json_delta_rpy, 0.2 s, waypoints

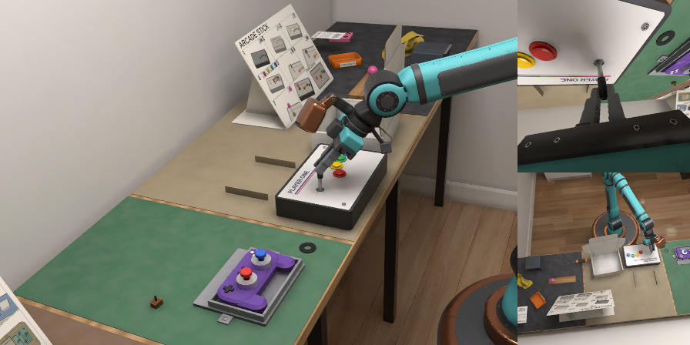R 479 359 970, 49 42 -76, -66 75 0, 13. Base. Camera -313 1335 1680, 62 -61 -49, -73 -68 -8

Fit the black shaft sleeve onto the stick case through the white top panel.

{"arm": {"position": {"x": -0.4, "y": 0.1, "z": -6.2}, "grip": 0.09}, "base": {"forward": 0.0, "left": 0.1, "turn_left": 0.0}}
